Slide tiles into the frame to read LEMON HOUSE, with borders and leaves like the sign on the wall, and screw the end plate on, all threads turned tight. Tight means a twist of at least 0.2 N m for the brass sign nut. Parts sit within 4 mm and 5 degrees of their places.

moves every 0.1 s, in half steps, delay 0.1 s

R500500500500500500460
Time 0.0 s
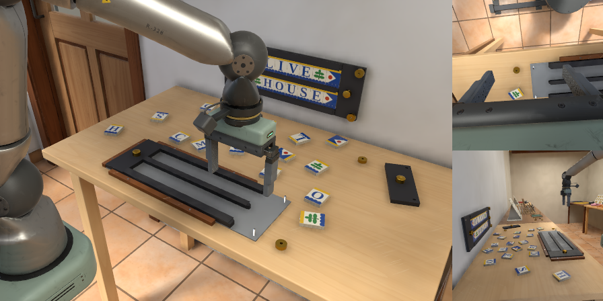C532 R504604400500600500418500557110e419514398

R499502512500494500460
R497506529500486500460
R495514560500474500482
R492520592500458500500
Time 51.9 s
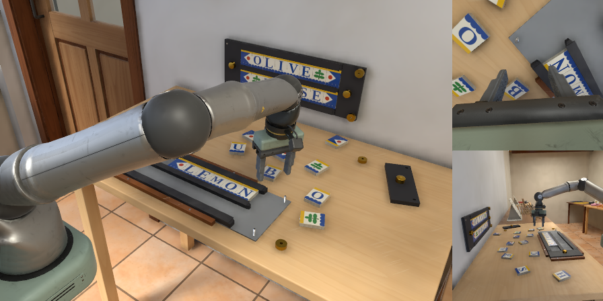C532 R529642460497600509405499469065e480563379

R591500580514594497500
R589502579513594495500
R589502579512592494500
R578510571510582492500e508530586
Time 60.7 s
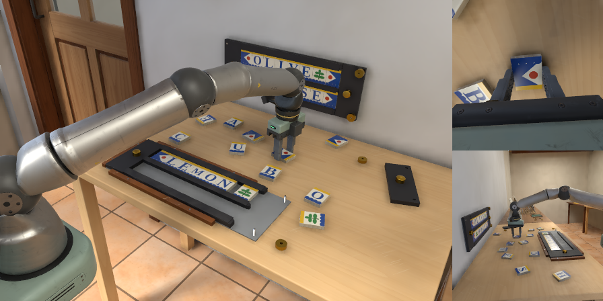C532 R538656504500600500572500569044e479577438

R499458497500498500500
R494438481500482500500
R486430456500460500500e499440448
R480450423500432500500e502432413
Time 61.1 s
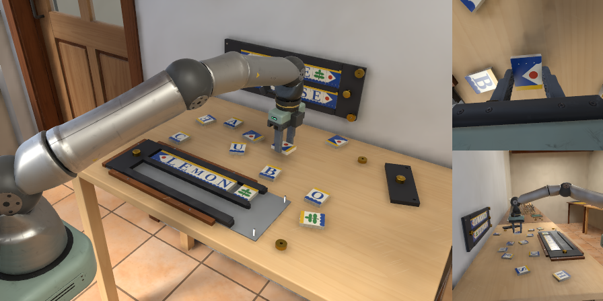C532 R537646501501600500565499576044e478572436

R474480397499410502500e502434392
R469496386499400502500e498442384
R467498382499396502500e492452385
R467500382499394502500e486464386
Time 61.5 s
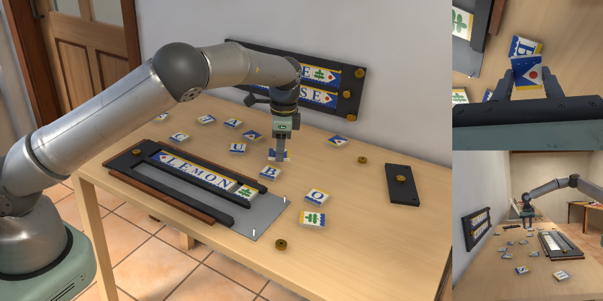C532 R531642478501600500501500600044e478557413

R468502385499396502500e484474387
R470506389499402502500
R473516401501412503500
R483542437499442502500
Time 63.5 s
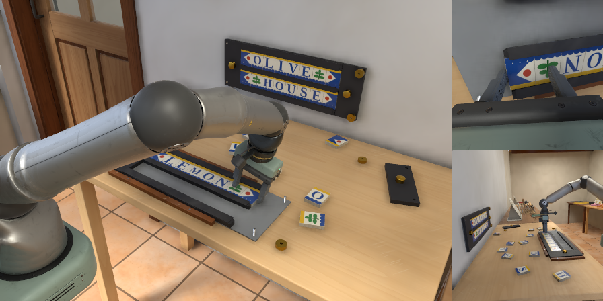C532 R510653455482597513419478555066e478559377

hold
hold
R500480500
R501460506500502500500
R503450524498516499500
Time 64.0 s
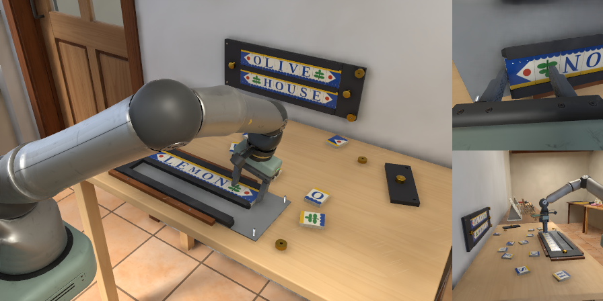C532 R510651455481597513419477555066e477558377

R505450549497534498500
R507468585493558495500e492472568
R510490612492578494500
R512500627492586494500
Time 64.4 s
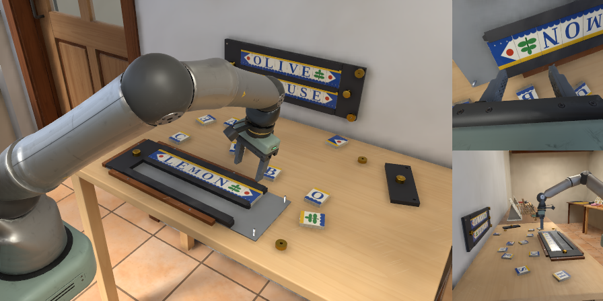C532 R511642466487598514436481575066e474551386

R510498629489588495500
R512500630490590498500e491512635
R512500630488590499500e491532635
R512502627490588500500e488548637
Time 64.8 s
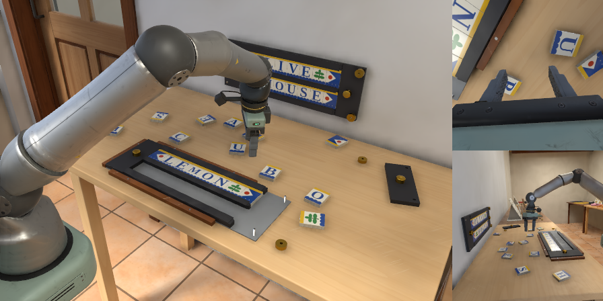C532 R513641495499599511497489599066e473550415

R512504627489588502500e482570638
R512512616491580503500
R509522596493566503500
R505534557496542502500
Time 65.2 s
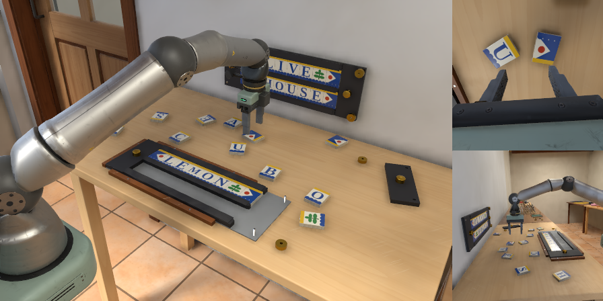C532 R516642522501600502559498581066e469565446

R503540524499518502500
R504526505
hold
hold
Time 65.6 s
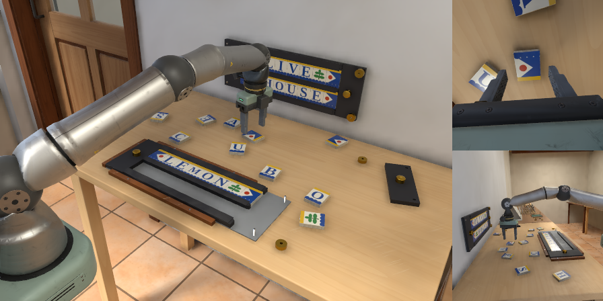C532 R516649531499600500574501567066e467577456

hold
R500514500500500500490
R500528500
R500536500
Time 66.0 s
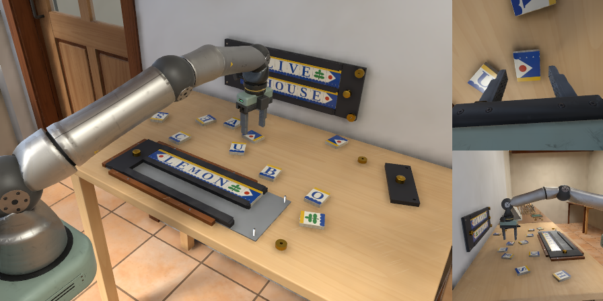C532 R516650530500600500574500567060e467577456

R500532500
R500518500
hold
hold
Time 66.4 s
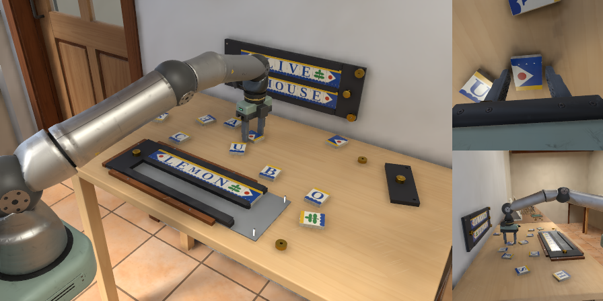C532 R516657530500600500574500567056e468580456

hold
R500500500500500500460
R500500500500500500460
R500500500500500500460
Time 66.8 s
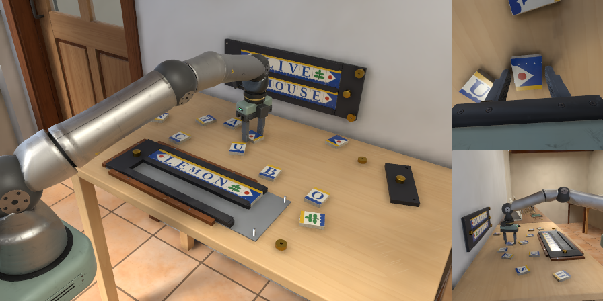C532 R516656530500600500574500567044e468580456

R500500500500500500490
R500498500500500500490
R500482500500500500490
R501462498
R500440483500492500500
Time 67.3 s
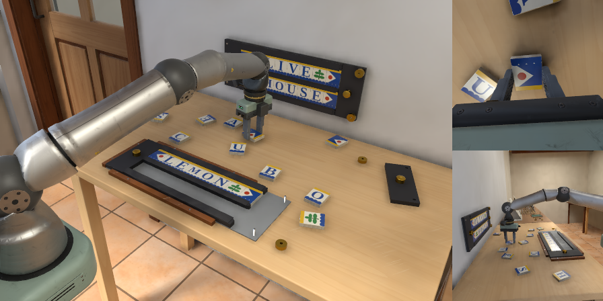C532 R516654530500600500574500567044e468579456

R497432462500480500500e506438456
R498448426500462500500e516422421
R497478396500444500500
R495492380500438500500
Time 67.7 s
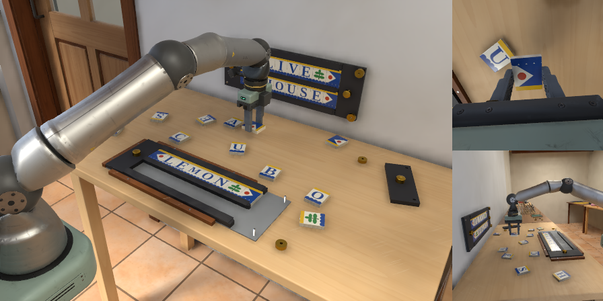C532 R516642518500600500557500582044e469566446

R495498377499436502500
R493500376499434502500e505450394
R493500376499436502500e502458392
R496498376499436502500e496464397
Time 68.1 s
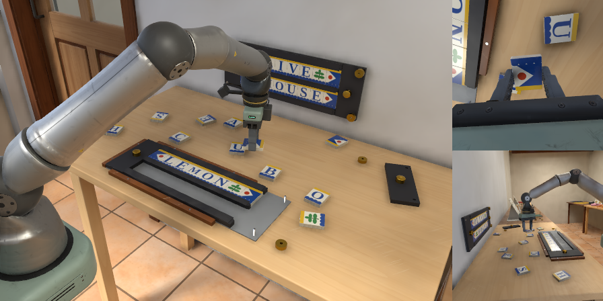C532 R515642491501600500510500599044e471551422

R497500378499436502500e491468401
R495500377500436500500e486474400
R495500377500434500500e481478401
R493500376499434502500e477484404
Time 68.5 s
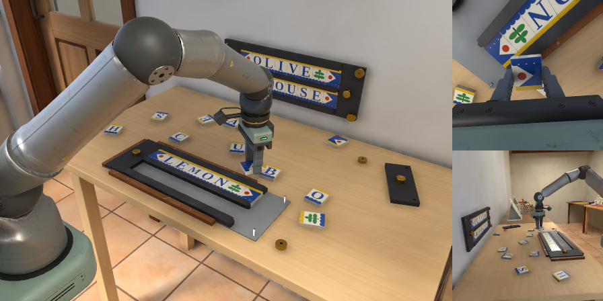C532 R514642463501600501461500592044e469543399

R495502377499436502500e474490407
R495508387500442500500e476496415
R497520406500450500500e484506428
R498544443497468501500e504518459
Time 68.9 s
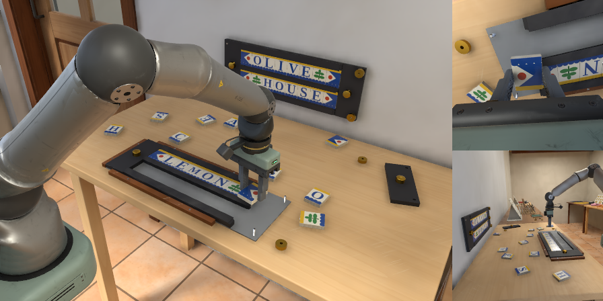C532 R513642440500600501427500568044e463540377

R500562476497486501500e521526488
R499556494500496500500e522522500
R498534499e513514502
R500514500
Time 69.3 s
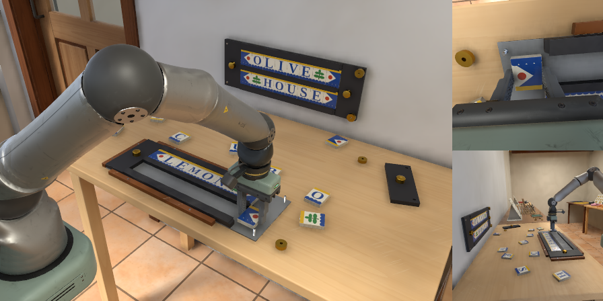C532 R512654431500600500417500556044e466545372

hold
hold
R486500510500500500512
R468500522
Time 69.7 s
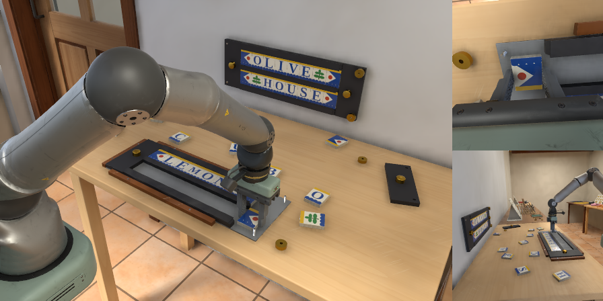C532 R512655432500600500417500556044e466546372

R453500533
R448500537e492482522
R453498533e494486520
R463500525e494490515
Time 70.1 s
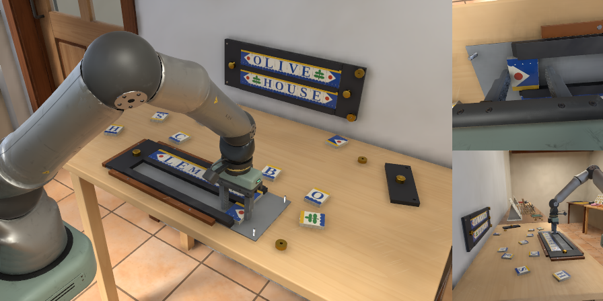C532 R502655439500600500417500556056e465542377

R478500514
hold
hold
hold
R500484500
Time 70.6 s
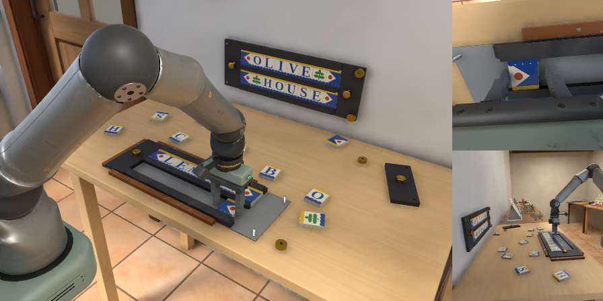C532 R498655441500600500417500556056e464541379

R503466499500502500500
R514448497500510500500
R532438496500522500500
R563454490500542500500e498498499
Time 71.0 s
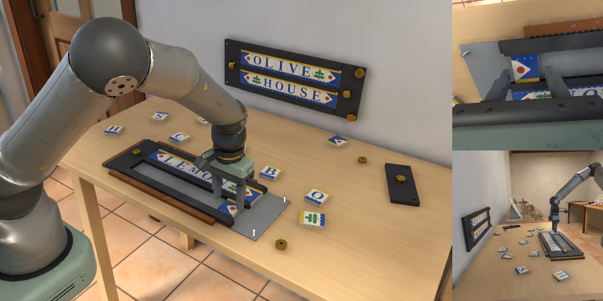C532 R499648441500600500419500559056e460537378

R592478483500562500500e524518507
R609494480499572502500e537530516
R613498481500576500500e542536524
R616502480500578500500e544540528
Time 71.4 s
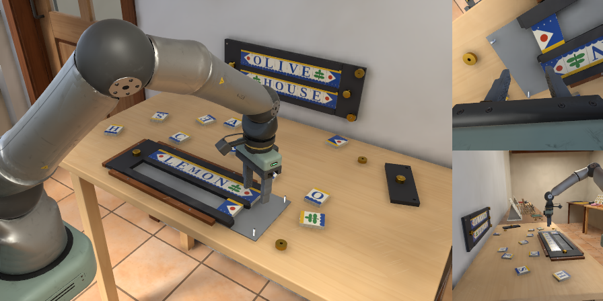C532 R518641438500600500451500587056e464540380

R613504481500576500500e546546529
R598514485499566497500e542548527
R577526488499552497500
R546532490498530499500
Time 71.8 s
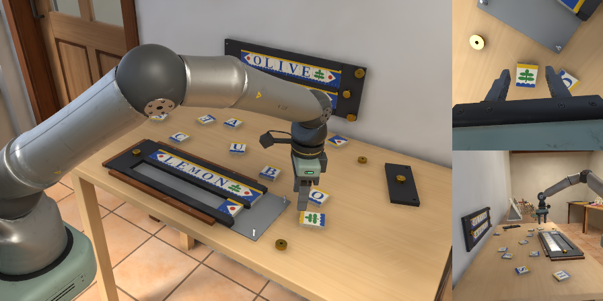C532 R542643434500600500506500600056e473550386

R519534496498512499500
R506520499
hold
hold
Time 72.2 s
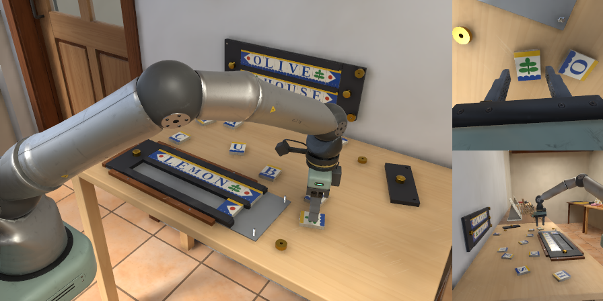C532 R548649433500600500520500598056e478556388

R499516502
R499530502
R500536500
R501532498
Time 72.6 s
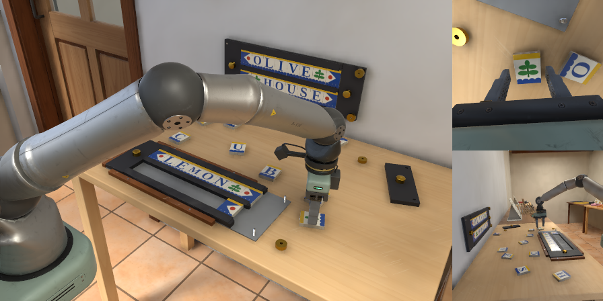C532 R548652433500600500520500598056e478557389

R500518500
hold
R500500500
hold
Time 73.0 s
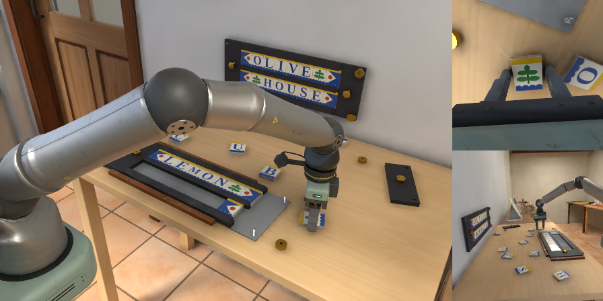C532 R548656433500600500520500598056e480559389

R500500500500500500460
R500500500500500500460
R500500500500500500460
R500500500502500501490
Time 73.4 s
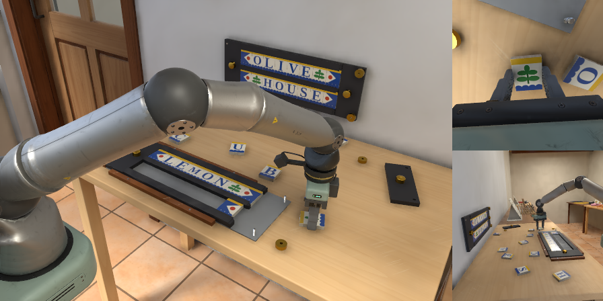C532 R548657433500600500520500598044e480559389

R500496500500500500490
R500482500500500500490
R499462502500502500500
R491440499500514500500e480468494
